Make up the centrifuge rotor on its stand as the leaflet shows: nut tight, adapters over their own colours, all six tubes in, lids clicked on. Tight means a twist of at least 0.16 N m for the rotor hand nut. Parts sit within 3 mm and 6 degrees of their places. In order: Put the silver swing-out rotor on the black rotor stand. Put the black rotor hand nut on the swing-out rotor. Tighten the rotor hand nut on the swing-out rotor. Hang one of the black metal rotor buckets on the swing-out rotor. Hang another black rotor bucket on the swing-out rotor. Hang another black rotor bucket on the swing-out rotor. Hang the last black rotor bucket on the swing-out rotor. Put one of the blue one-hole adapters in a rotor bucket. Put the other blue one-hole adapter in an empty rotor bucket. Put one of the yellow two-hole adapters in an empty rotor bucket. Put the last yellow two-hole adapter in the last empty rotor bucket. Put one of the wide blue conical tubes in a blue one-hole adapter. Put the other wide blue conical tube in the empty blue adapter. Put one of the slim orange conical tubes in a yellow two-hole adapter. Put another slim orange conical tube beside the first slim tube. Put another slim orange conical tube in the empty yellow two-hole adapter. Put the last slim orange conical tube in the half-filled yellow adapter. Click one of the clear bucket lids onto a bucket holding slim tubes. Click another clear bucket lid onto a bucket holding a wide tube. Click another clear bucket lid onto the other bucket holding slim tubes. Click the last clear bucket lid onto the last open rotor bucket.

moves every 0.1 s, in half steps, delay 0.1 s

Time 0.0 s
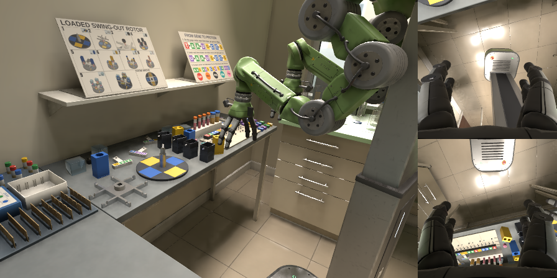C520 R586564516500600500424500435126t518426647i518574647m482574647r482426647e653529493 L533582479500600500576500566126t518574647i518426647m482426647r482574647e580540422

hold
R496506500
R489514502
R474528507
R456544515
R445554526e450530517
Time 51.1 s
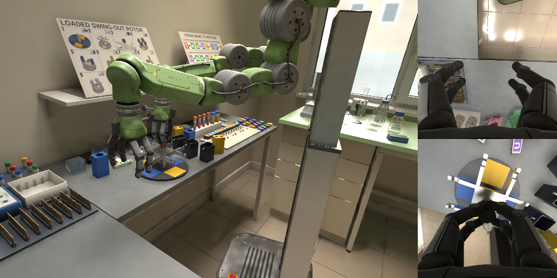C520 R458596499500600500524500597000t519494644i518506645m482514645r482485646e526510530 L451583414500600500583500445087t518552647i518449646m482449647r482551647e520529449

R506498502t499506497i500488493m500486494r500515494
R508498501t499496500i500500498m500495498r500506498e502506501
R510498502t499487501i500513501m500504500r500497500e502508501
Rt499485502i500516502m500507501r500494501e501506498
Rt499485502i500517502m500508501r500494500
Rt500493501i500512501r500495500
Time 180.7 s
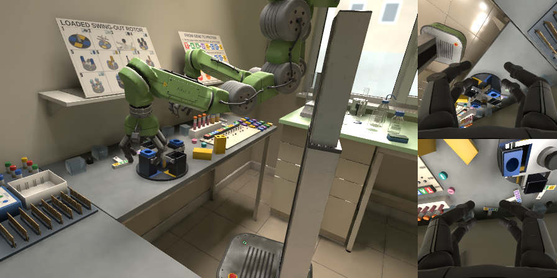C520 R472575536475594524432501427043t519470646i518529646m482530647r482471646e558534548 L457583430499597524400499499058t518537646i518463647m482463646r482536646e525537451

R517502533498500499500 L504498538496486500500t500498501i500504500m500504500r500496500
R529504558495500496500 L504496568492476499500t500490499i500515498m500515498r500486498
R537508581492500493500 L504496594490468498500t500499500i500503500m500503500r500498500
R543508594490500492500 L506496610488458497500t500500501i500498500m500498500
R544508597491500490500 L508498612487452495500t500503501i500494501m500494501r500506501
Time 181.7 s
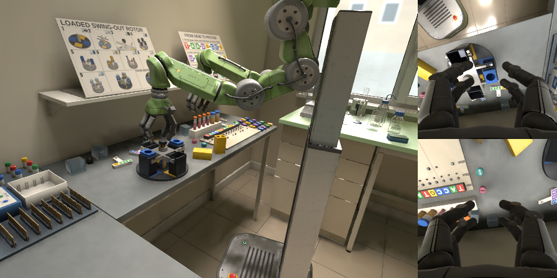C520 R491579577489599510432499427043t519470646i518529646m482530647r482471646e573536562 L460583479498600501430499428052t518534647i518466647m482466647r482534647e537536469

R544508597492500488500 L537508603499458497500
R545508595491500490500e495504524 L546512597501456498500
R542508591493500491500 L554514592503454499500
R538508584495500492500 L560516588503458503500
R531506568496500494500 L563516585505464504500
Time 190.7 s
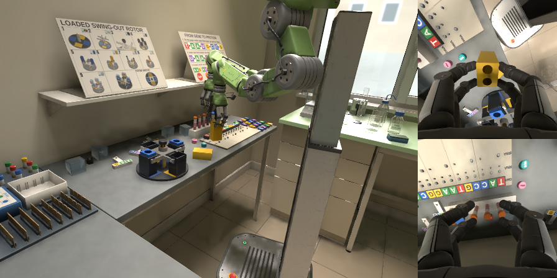C520 R506582609500600500432500426043t519470646i518529646m482530647r482471646e571535571 L510585547500600501547501412033t518524646i518476646m482476646r482524646e549533480

L408464449498482499500
L406474448499480502500
L407478447499480502500
L406478448499480502500
L404478448499480502500
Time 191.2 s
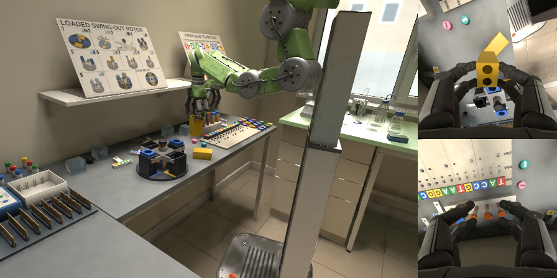C520 R506582609500600500432500426043t519470646i518529646m482530647r482471646e571535571 L485578534501600501562500422033t518524646i518476646m482476646r482524646e540530482

L405478446499480502500
L404478448499480502500
L406478448499482502500
L406482448499484502500
L406486448499484502500
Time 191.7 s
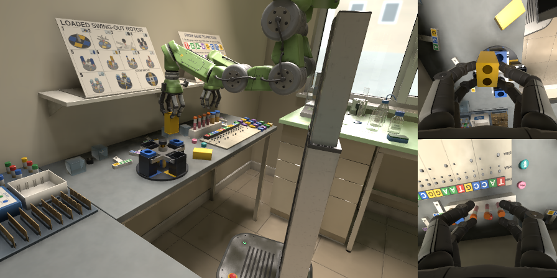C520 R506582609500600500432500427043t519470646i518529646m482530647r482471646e571535571 L458573520501600500575500434033t518524646i518476646m482476646r482524646e525525484

L414500451499484502500
L430522460499486502500
L451536472499490502500
L477534487
L497526497500498504500
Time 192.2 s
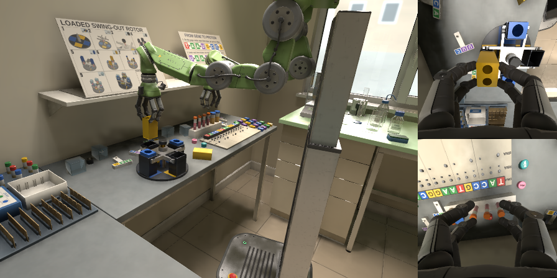C520 R506583609500600500432500427043t519470646i518529646m482530647r482471646e571535571 L442578511501600500582499442033t518524646i518476646m482476646r482524646e513525484

hold
hold
hold
L502500501
hold
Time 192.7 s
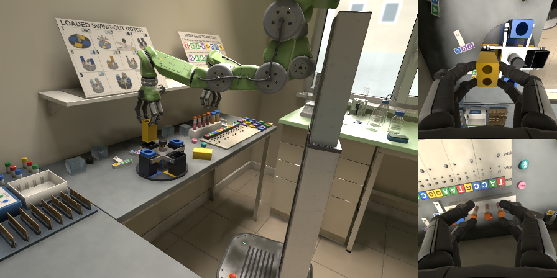C520 R506582609500600500432500427043t519470646i518529646m482530647r482471646e571535571 L442580511499600500582501442033t518524646i518476646m482476646r482524645e514526483

hold
hold
hold
hold
hold
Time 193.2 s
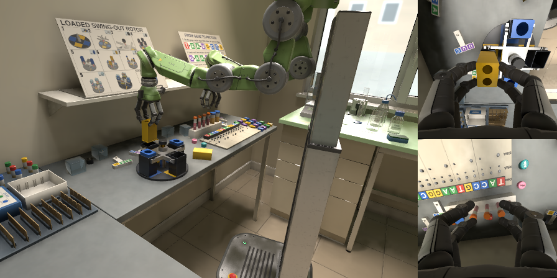C520 R506582609500600500432500427043t519470646i518529646m482530647r482471646e571535571 L442580511499600500582501442033t518524646i518476646m482476646r482524645e514526483

L504498501
hold
hold
hold
hold
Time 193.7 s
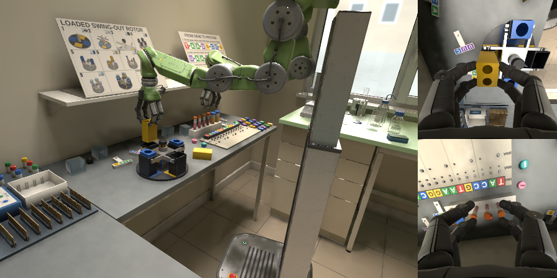C520 R506582609500600500432500427043t519470646i518529646m482530647r482471646e571535571 L442580512500600500582501442033t518524646i518476646m482476646r482524646e514526483

hold
hold
hold
hold
hold
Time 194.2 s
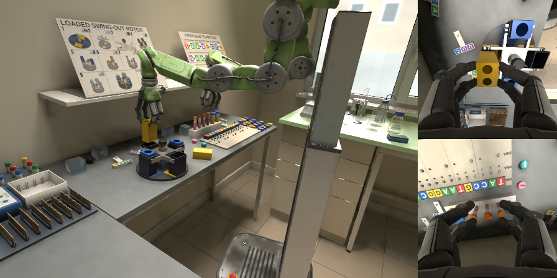C520 R506582609500600500432500427043t519470646i518529646m482530647r482471646e571535571 L442580511500600500582501442033t518524646i518476646m482476646r482524646e514526483

hold
hold
hold
L501502496
L502506494498498499500
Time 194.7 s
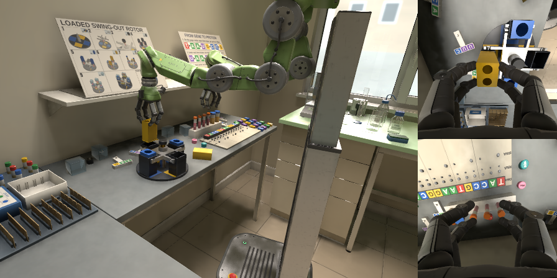C520 R506582609500600500432500427043t519470646i518529646m482530647r482471646e571535571 L442580511500600500582501442033t518524646i518476646m482476646r482524645e514527483

L502508494
L501508496
L501510496
L503510497
L503510499
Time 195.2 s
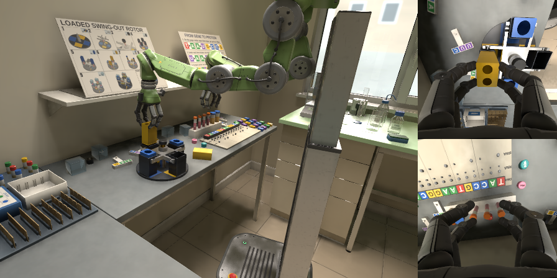C520 R506582609500600500432500427043t519470646i518529646m482530647r482471646e571535571 L442584510500600499582500443033t518524646i518476646m482476646r482524645e514528483

L502508501
hold
L503500499
hold
hold
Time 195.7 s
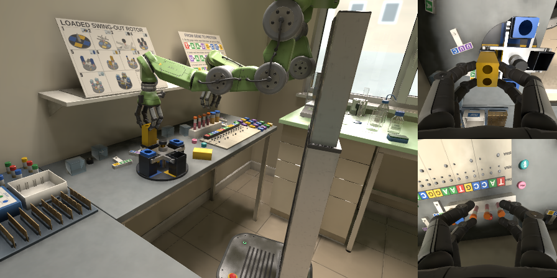C520 R506582609500600500432500427043t519470646i518529646m482530647r482471646e571535571 L442585511500600499582500443033t518524646i518476646m482476646r482524645e514528483

hold
hold
hold
L503508499
L503524499
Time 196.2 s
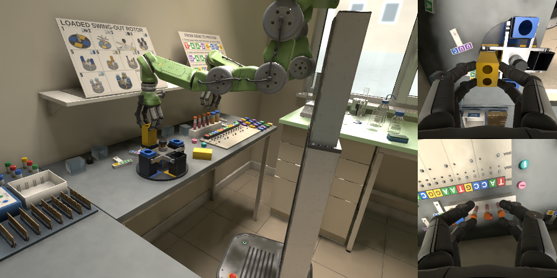C520 R506582609500600500432500427043t519470646i518529646m482530647r482471646e571535571 L442586511500600499582500443033t518524646i518476646m482476646r482524645e514529483

L501544498
L501558498
L501558498500498500500
L501544498
L503530499
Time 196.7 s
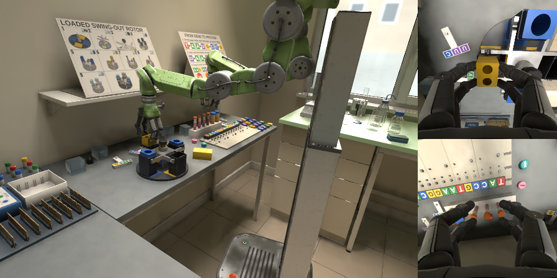C520 R506582609500600500432500427043t519470646i518529646m482530647r482471646e571535571 L442600510501600499583499444033t518524646i518476646m482476646r482524645e514534483

L503520499
L503510499
hold
hold
hold
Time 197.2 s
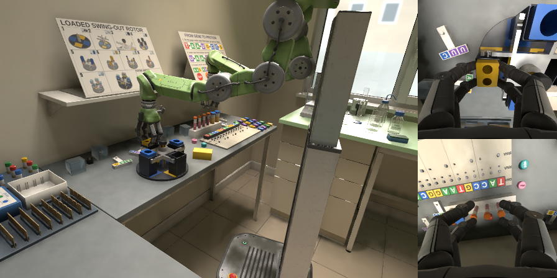C520 R506582609500600500432500427043t519470646i518529646m482530647r482471646e571535571 L442602510500600499583500444033t518524646i518476646m482476646r482524645e514535483

hold
hold
hold
hold
hold
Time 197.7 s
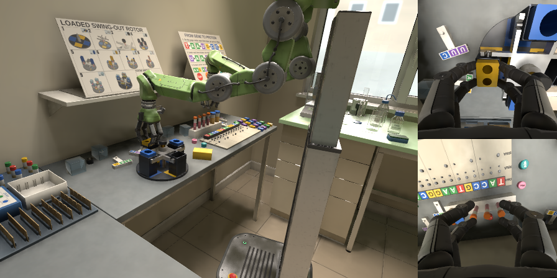C520 R506582609500600500432500427043t519470646i518529646m482530647r482471646e571535571 L442602510500600499583500444033t518524646i518476646m482476646r482524645e514535483

hold
hold
hold
hold
R509498510 Lt500488497i500520494m500519494r500481494
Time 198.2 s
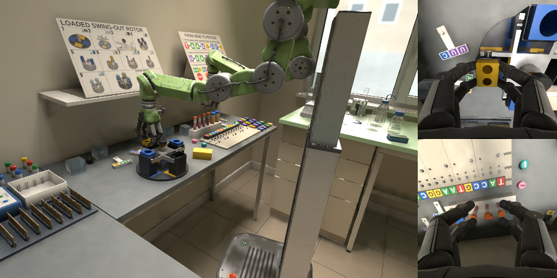C520 R506582609500600500432500427043t519470646i518529646m482530647r482471646e571535571 L442602510500600499583500444033t518524646i518476646m482476646r482524645e514535483

R519498523 Lt500498499i500504499m500504499r500497499
R535500544 Lt500501500i500499500m500499500r500501500
R547500561 Lt500501500i500499500m500499500r500501500
R555500573 Lt500501500i500498500m500498500r500501500
R556498576 L502496501t500502500i500498500m500498500r500502500
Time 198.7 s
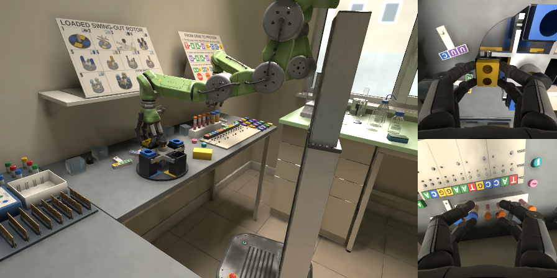C520 R515583622499600499432499426043t519470646i518529646m482530647r482471646e574536574 L442602510500600499583500444038t518527646i518473646m482473646r482527646e514535483

R558498576 L502484501t500508500i500492500m500492500r500508500
R558498576 L504470500499502502500t500514500i500486500m500487500r500513500
R558498576 L509454504499506502500t500514500i500486500m500486500r500514500
R556498576 L522444511497514503500
R549498566 L546444526491530507500
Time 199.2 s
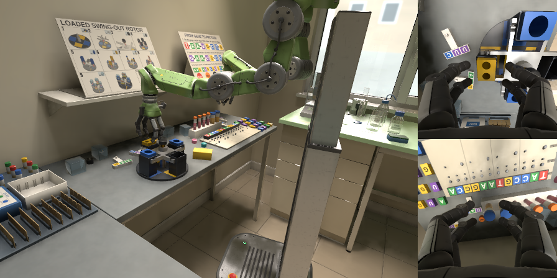C520 R530583643499600499432499426043t519470646i518529646m482530647r482471646e575536582 L444593512498600498580500440067t518542646i518459646m482459646r482541646e517533483

R540498552 L570456540487542512500
R529498535 L591478546483542517500
R518498520 L603500544481534521500r500501501
R509498506 L605516539480526522500
R503496499 L605526534482520525500
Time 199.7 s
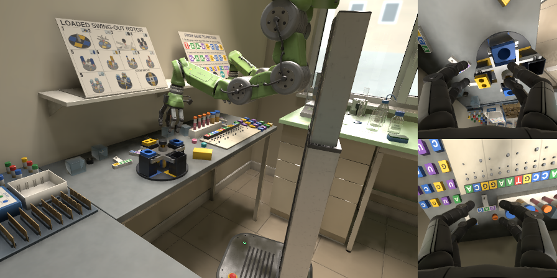C520 R537583652500600499432499427043t519470646i518529646m482530647r482471646e575536586 L467589523479597486556500417069t518543646i518457646m482457646r482543647e539538482

L604532530483520526500
R499498497 L606534526486520525500
L606536524489520523500
L607538523489522523500
L606538520491528522500
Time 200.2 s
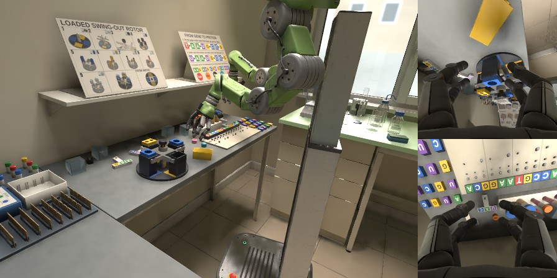C520 R537583652500600500432500427043t519470646i518529646m482530647r482471646e575536587 L495598530453586480539500408069t518543646i518457646m482457646r482543647e554543472

L604538519495532519500
L595536516496532516500
L581530512497528512500
L559522508497520507500
L535514505499512504500
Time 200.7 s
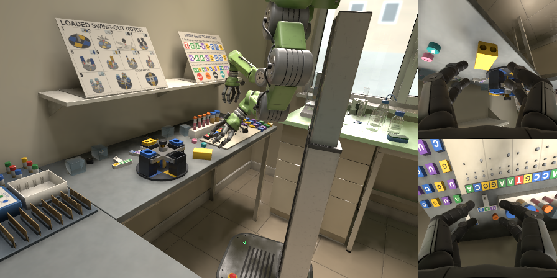C520 R537583652500600500432500427043t519470646i518529646m482530647r482471646e575536587 L517606535437577491514500401070t518543646i518457646m482457646r482543647e556546464

L516506502500506500500
hold
hold
hold
hold
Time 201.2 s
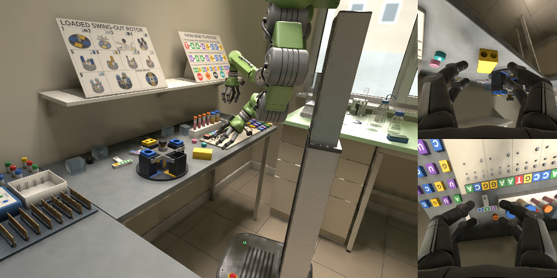C520 R537583652500600500432500427043t519470646i518529646m482530647r482471646e575536587 L519607536436577493511500401070t518543646i518457646m482457646r482543647e556546464

hold
hold
L501500498
hold
hold
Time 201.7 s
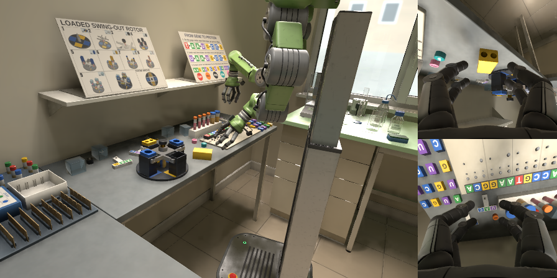C520 R537583652500600500432500427043t519470646i518529646m482530647r482471646e575536587 L519607536436577493511500401070t518543646i518457646m482457646r482543647e556546464

hold
hold
hold
hold
hold
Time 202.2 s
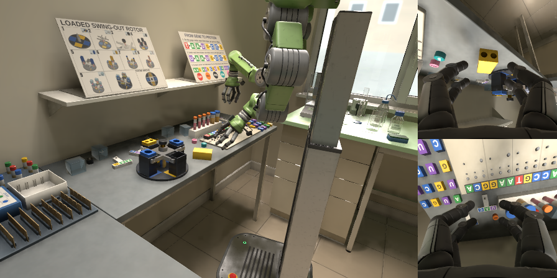C520 R537583652500600500432500427043t519470646i518529646m482530647r482471646e575536587 L519607536436577493511500401070t518543646i518457646m482457646r482543647e556546464

hold
hold
hold
hold
hold
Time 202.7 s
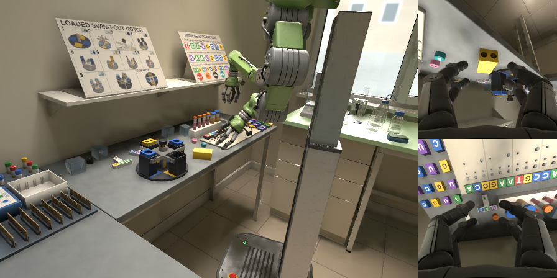C520 R537583652500600500432500427043t519470646i518529646m482530647r482471646e575536587 L519607536436577493511500401070t518543646i518457646m482457646r482543647e556546464

hold
hold
hold
hold
hold
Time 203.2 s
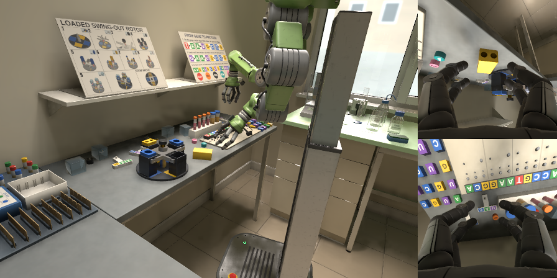C520 R537583652500600500432500427043t519470646i518529646m482530647r482471646e575536587 L519607536436577493511500401070t518543646i518457646m482457646r482543647e556546464

hold
hold
hold
hold
hold
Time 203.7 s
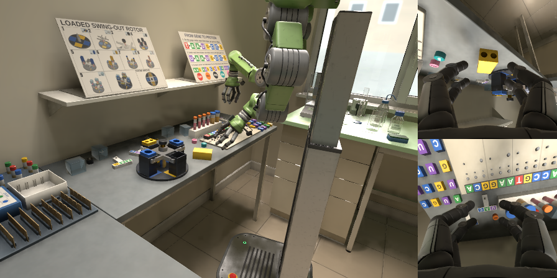C520 R537583652500600500432500427043t519470646i518529646m482530647r482471646e575536587 L519607536436577493511500401070t518543646i518457646m482457646r482543647e556546464

hold
L493510497
L483522495499502502500
L468538494
L458552492
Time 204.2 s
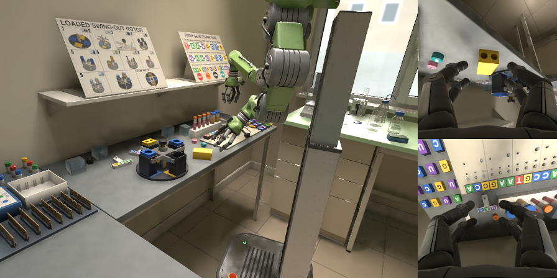C520 R537583652500600500432500427043t519470646i518529646m482530647r482471646e575536587 L515612535436576493510499401070t518543646i518457646m482457646r482543647e556547464

L456554491
L462546492
L474534494
L484520496
L493510497
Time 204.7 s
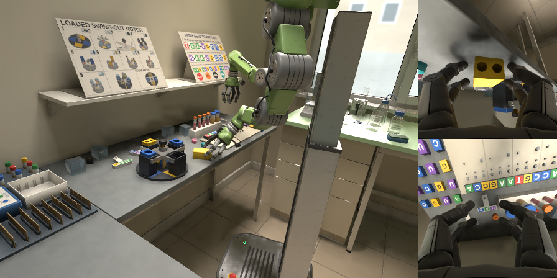C520 R537583652500600500432500427043t519470646i518529646m482530647r482471646e575536587 L506622534436576493510500401069t518543646i518458646m482457646r482543647e557550466

hold
Li500499501
hold
hold
hold
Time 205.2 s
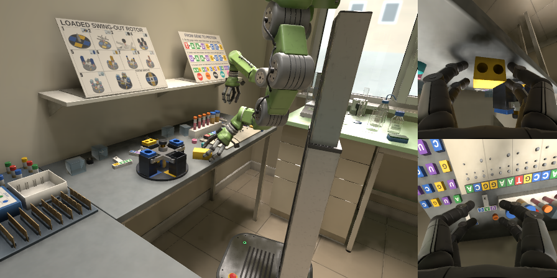C520 R537583652500600500432500427043t519470646i518529646m482530647r482471646e575536587 L506623534436576494510501401069t518543646i518458646m482457646r482543647e557550466

hold
Li500498501
hold
hold
Li500497501
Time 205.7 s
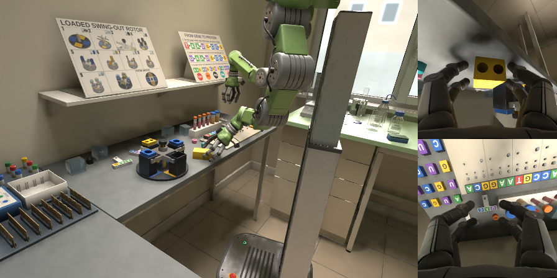C520 R537582652500600500432500427043t519470646i518529646m482530647r482471646e575536587 L506622534436576494510501401069t518543646i518458646m482457646r482543647e557550466

hold
hold
hold
hold
hold
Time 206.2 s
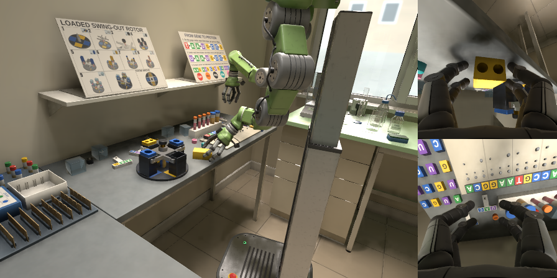C520 R537582652500600500432500427043t519470646i518529646m482530647r482471646e575536587 L506622534436576494510501401069t518543646i518458647m482457646r482543647e557550466

Li500496501
hold
hold
hold
hold
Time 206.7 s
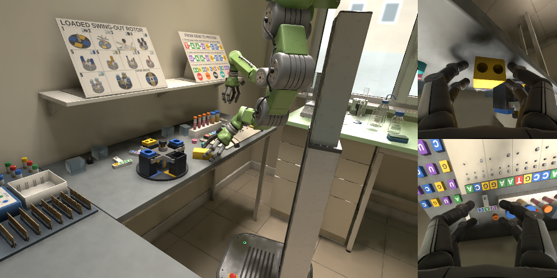C520 R537582652500600500432500427043t519470646i518529646m482530647r482471646e575536587 L506622534436576494510501400069t518543646i518458647m482457646r482543647e557550466

hold
Li500495501
Li500495501
Li500495500
hold
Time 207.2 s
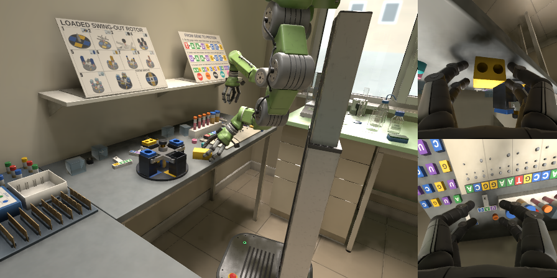C520 R537582652500600500432500427043t519470646i518529646m482530647r482471646e575536587 L506622534436576494510501400069t518543646i518458647m482457646r482543647e557550466

Li500495500
hold
hold
Li500495500
hold
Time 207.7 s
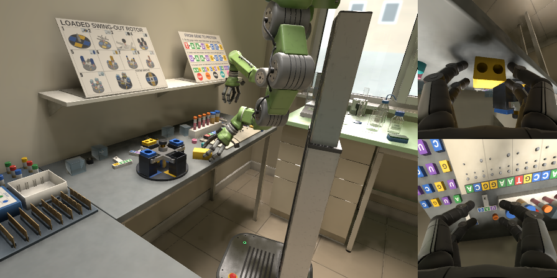C520 R537582652500600500432500427043t519470646i518529646m482530647r482471646e575536587 L506622534436576494510501401070t518543646i518457647m482457646r482543647e557550466

hold
hold
hold
hold
hold
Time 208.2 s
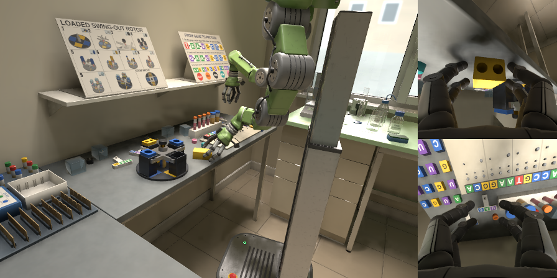C520 R537582652500600500432500427043t519470646i518529646m482530647r482471646e575536587 L506623534436576494510501401070t518543646i518457646m482457646r482543647e557550466

hold
Li500495501
hold
hold
hold
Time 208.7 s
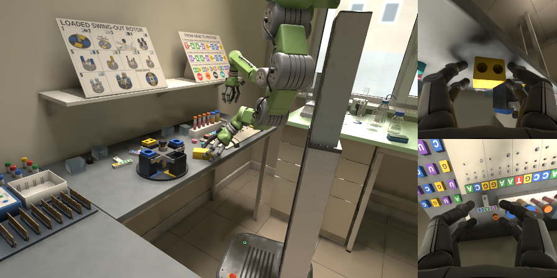C520 R537582652500600500432500427043t519470646i518529646m482530647r482471646e575536587 L506622534436576494510501401070t518543646i518457647m482457646r482543647e557550466

hold
hold
hold
hold
hold
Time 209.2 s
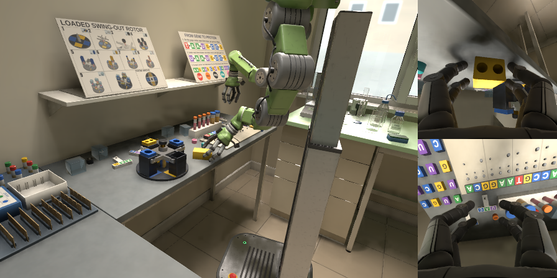C520 R537582652500600500432500427043t519470646i518529646m482530647r482471646e575536587 L506622534436576494510501401070t518543646i518457647m482457646r482543647e557550466

hold
hold
hold
Li500496501
hold
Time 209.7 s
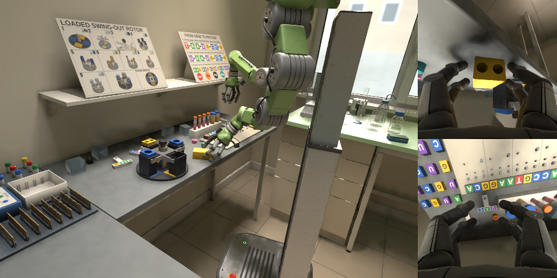C520 R537582652500600500432500427043t519470646i518529646m482530647r482471646e575536587 L506622534436576494510501401070t518543646i518457647m482457646r482543647e557550466

hold
hold
Li500496500
hold
hold
